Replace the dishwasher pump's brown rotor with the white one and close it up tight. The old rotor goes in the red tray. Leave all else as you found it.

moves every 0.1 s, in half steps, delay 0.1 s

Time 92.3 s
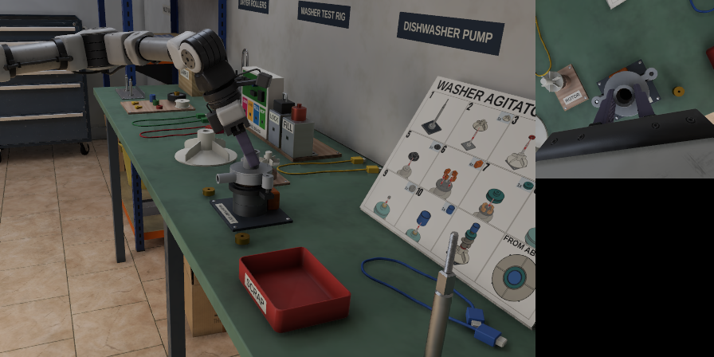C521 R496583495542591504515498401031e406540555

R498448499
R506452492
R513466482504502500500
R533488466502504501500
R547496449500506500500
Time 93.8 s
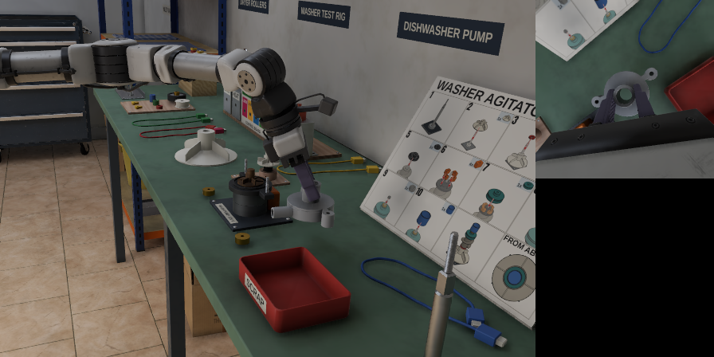C521 R524590464543590500499500400031e426541518

R502558496
R501542498
R499528502
R499516502
R500506500
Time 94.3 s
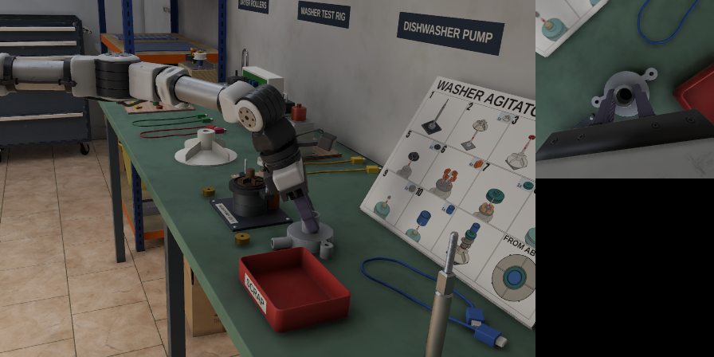C521 R524603464543590499498500400031e426549518

hold
hold
R500504500500500500519
hold
hold
hold
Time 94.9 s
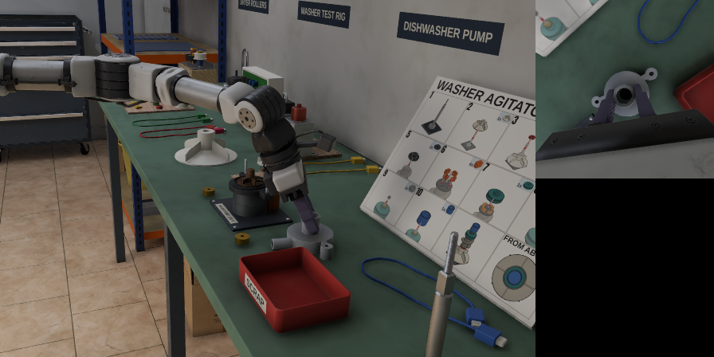C521 R524603464543590499498500400040e426549518

hold
hold
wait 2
R500492500
R499482502
R499466502
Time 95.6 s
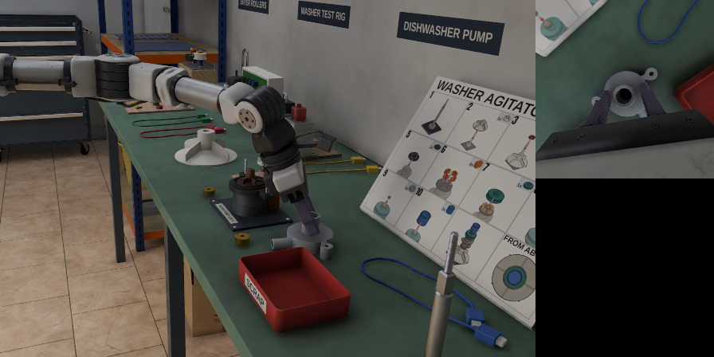C521 R525602464543590499498500400050e426549518

R497450503500500500487
R489434510500498500500
R476426524500494500500
R462426540500492500500
R448434553500490500500e473474569
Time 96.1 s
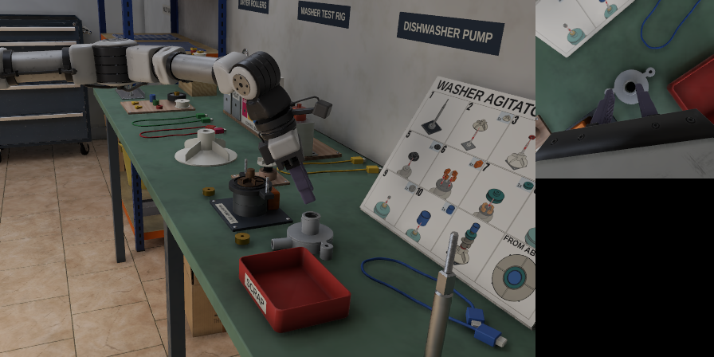C521 R521587467544590500500500400037e425542522

R436452565500490500500e461482586
R429466571500490500500
R424480577500488500500
R424488576498488499500
R432500568500490500500
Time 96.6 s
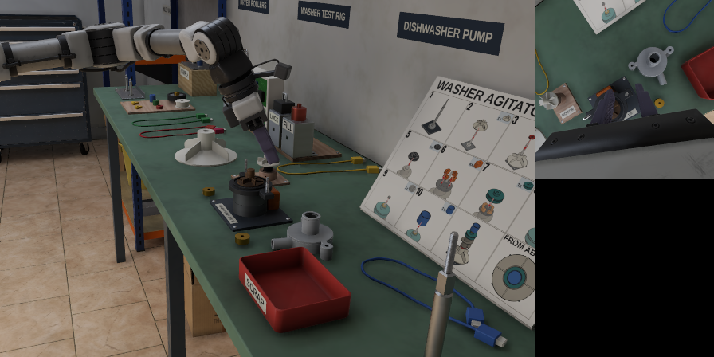C521 R503577485544590505510500400037e415536543

R445510554500494500500
R465518535500496500500
R480520520
R492514507
R497508501
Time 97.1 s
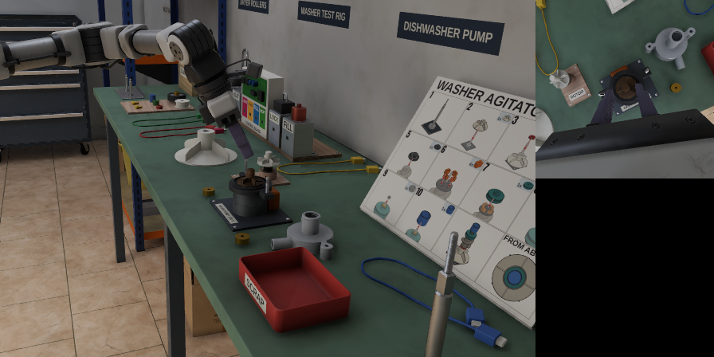C521 R493580495545589506514500401037e405537556

R500502500
hold
hold
R504504500
R506510501
R511518500
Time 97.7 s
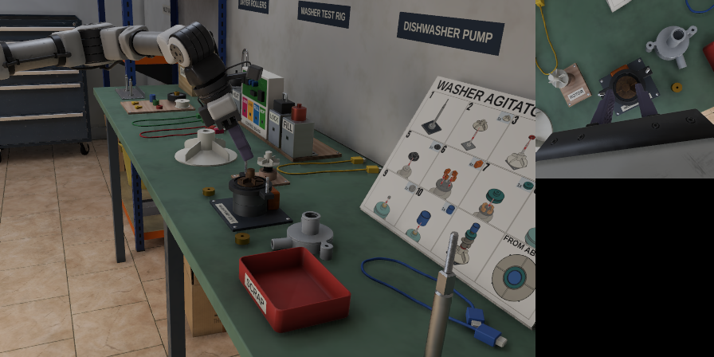C521 R493581495544589506514500401037e404538556

R513524501
R511528500
R508530501
R504526500
R503520499
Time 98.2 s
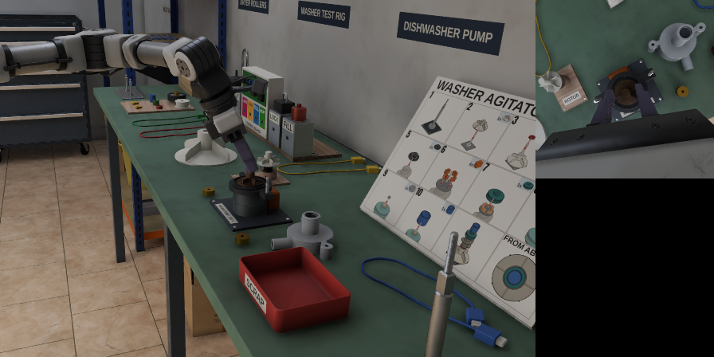C521 R496588495544589506514500401037e406541556

hold
hold
hold
R500500500500500500463
hold
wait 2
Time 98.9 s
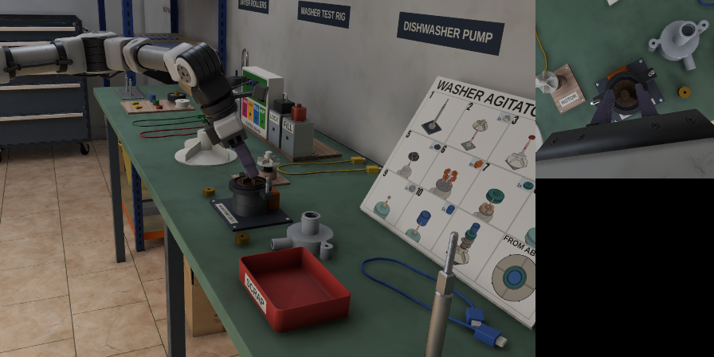C521 R496589495544589506514500401037e406542556

hold
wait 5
R500496500
R500492500
R500482500
R500468500
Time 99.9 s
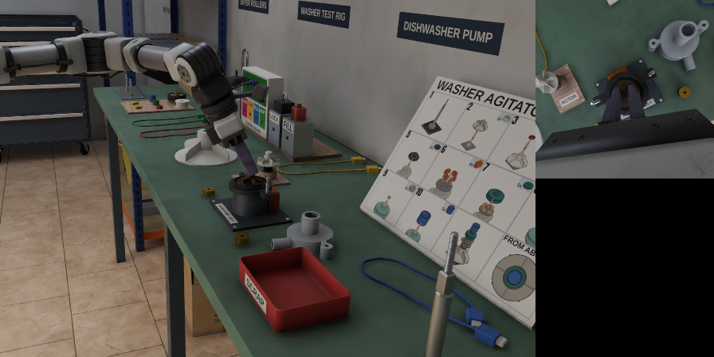C521 R496589495544589506514500401014e406542556

R498456499
R498452499
R497446501
R499444497
R500444485500504500500
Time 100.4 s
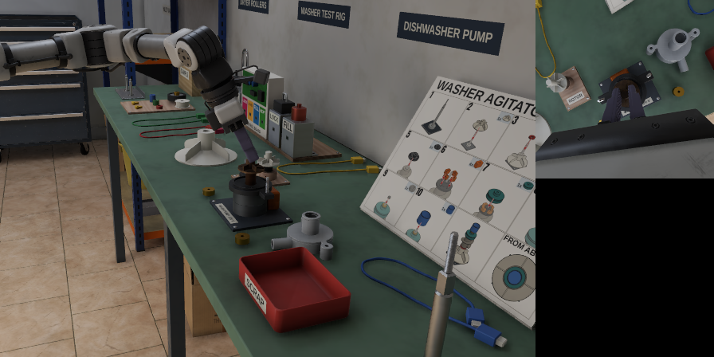C521 R496581495544590506514500401014e406538555

R505454469502510501500
R516466446501514503500
R520474421501518503500
R525488401499520502500
R527500391500522500500
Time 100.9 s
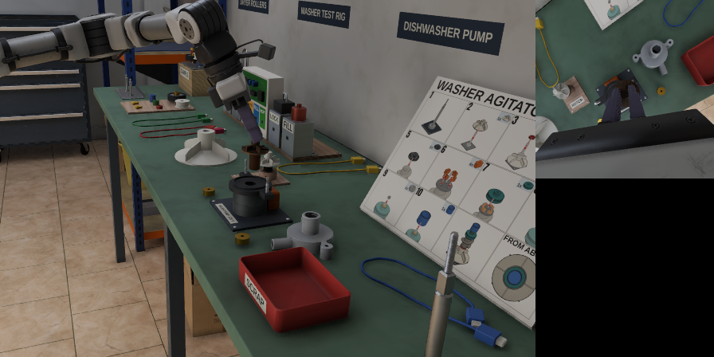C521 R498569484543590503505501400014e411532547

R528514388500522500500
R526522389500522500500
R526526389500522500500
R526526389498522499500
R526526389499522497500
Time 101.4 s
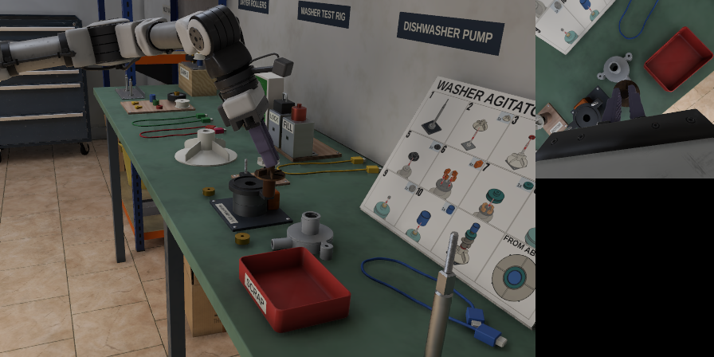C521 R505572456542590494485501401014e422533527

R528528390499522497500
R526526393499522497500
R525524400499520497500
R521520413499518497500
R517516433501514498500
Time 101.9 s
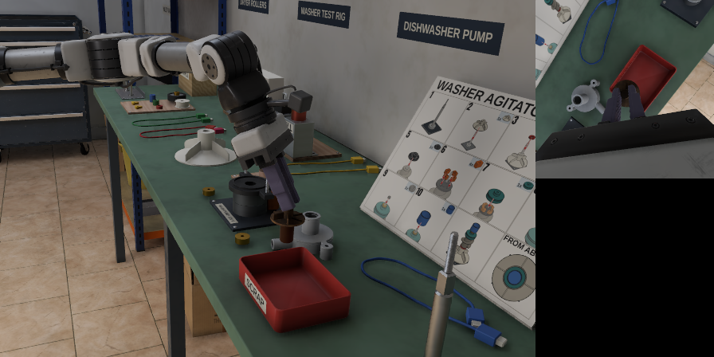C521 R512579428541590485466500406014e428538504

R510508463
R503502488
hold
hold
R497508497
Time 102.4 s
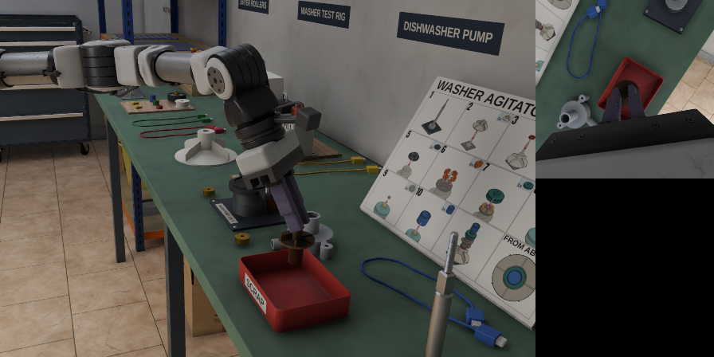C521 R515581419541589483460501408014e429539494

R494518495
R492536494
R494550495
R495554496
R498546499
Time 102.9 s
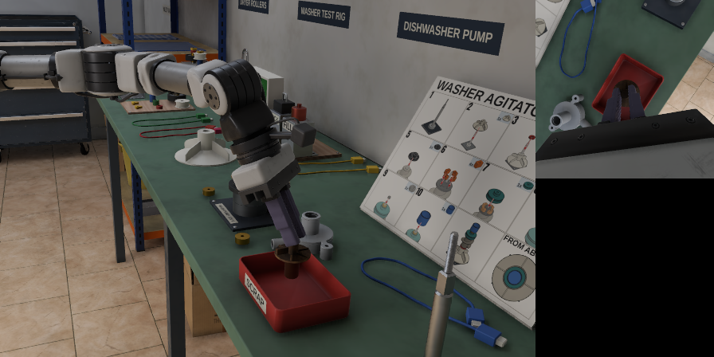C521 R513588417541589483460501408014e429542495

R497532501
R497520501
R500508500
hold
hold
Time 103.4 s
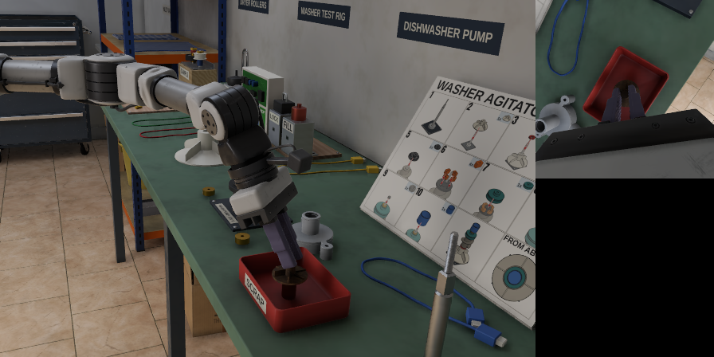C521 R513595417541589483460500408014e429546496

R500504500500502500521
hold
R500504500500500500500
hold
hold
hold
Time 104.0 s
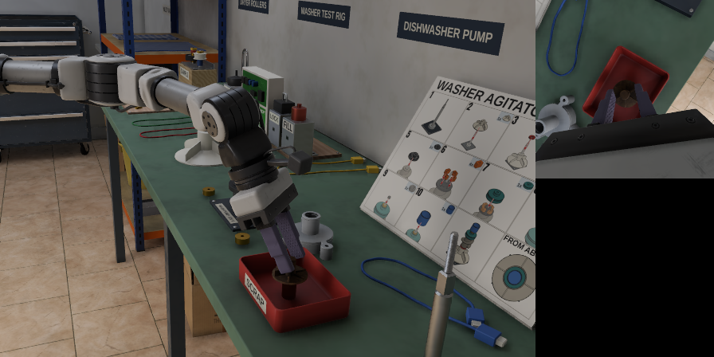C521 R513596417541589482460500408035e429546496

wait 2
R500492500
R500482500
R500468504
R501460513500498500503
R498456534500494500500
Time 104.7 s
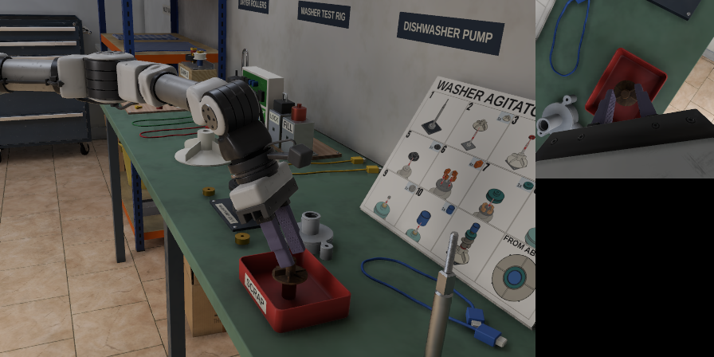C521 R513593418541589482460500408035e429545496

R494460557499490502500
R494468583499486502500e496490566
R492478602501484503500
R492484610501482503500
R490484614501482503500
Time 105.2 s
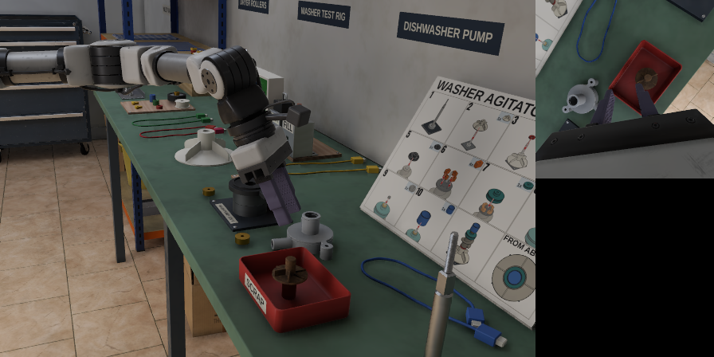C521 R511583434542590486469500405038e428540510

R490484614501482503500
R490484614499482502500
R490488614499482502500
R490490616501482503500
R490494616501482503500
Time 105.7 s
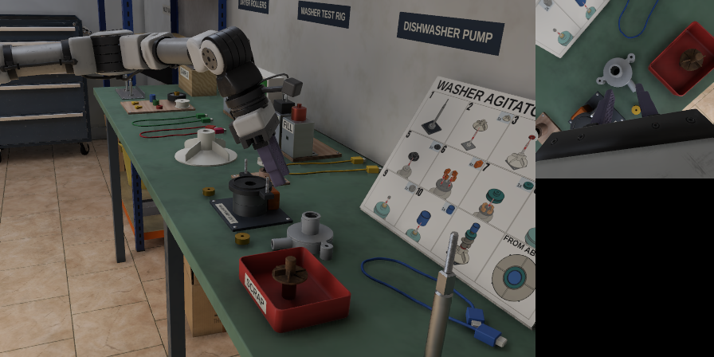C521 R509580464542590493485500401038e421538532

R490496614500482500500
R491498617500482500500
R491500617502482501500
R490500616502482501500
R490500616500482500500
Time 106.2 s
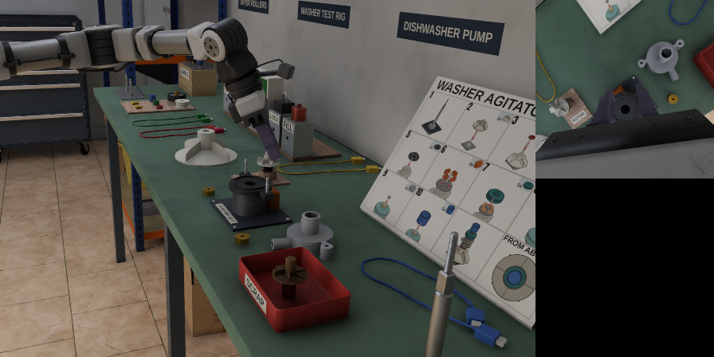C521 R506579494542591500501500400038e411537549

R490500616500480500500
R490504614500482500500
R490508614501482498500
R489514611501482498500
R492520595501484498500
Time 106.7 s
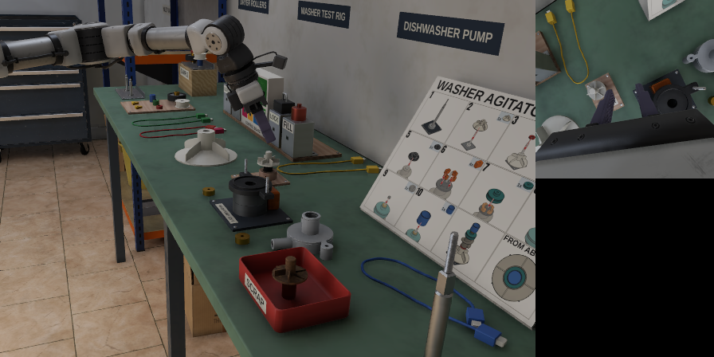C521 R504579524542590507517500402038e399538562

R494524576501488498500e478522521
R496526549501492498500
R497526525
R500514511
hold
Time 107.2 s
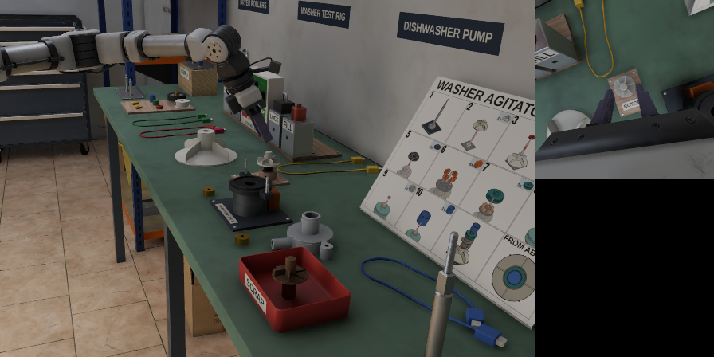C521 R502585541543590512527500404038e393543567

hold
hold
R503504499
R506510501
R510518502
R512526503
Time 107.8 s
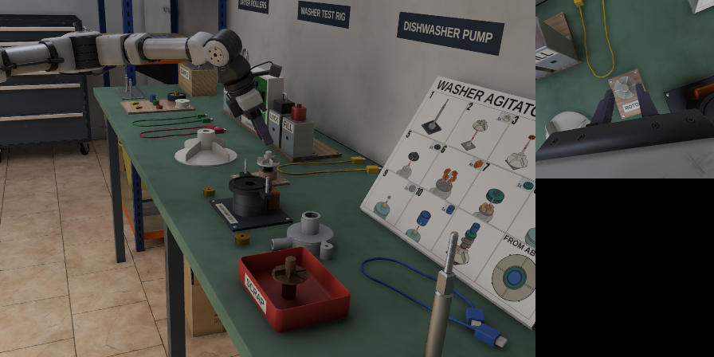C521 R503587542543590512527500404038e393543567

R511530505
R507532503
R504526502
R502520501
hold
